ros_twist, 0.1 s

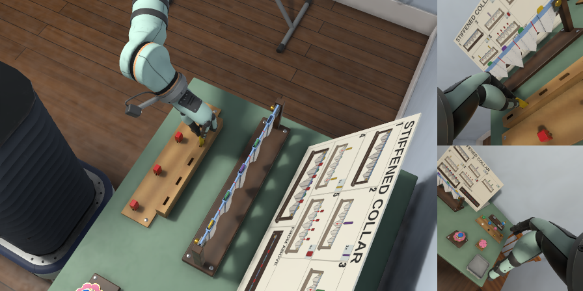R 468 -287 383, 0 0 -100, 100 0 0, 81, tips 13 -10 103, 18 89 104, 3 90 105. L 568 201 74, 8 -1 -100, -99 -11 -8, 0, tips 13 -34 105, 14 -44 106, 5 -37 61. Camera 819 -183 904, -22 40 -89, 88 48 0

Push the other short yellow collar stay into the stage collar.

right_twist: {linear: {x: 0.000, y: 0.000, z: 0.000}, angular: {x: 0.00, y: 0.00, z: 0.00}}
right_gripper: {position: 0.081}
right_thumb: {thumb_x: 0.000, thumb_y: 0.000, thumb_z: 0.000}
right_index: {index_x: 0.000, index_y: 0.000, index_z: 0.000}
right_middle: {middle_x: 0.000, middle_y: 0.000, middle_z: 0.000}
left_twist: {linear: {x: 0.001, y: 0.002, z: 0.095}, angular: {x: 0.00, y: 0.00, z: 0.00}}
left_gripper: {position: 0.000}
left_thumb: {thumb_x: 0.000, thumb_y: 0.000, thumb_z: 0.000}
left_index: {index_x: 0.000, index_y: 0.000, index_z: 0.000}
left_middle: {middle_x: 0.000, middle_y: 0.000, middle_z: -0.013}
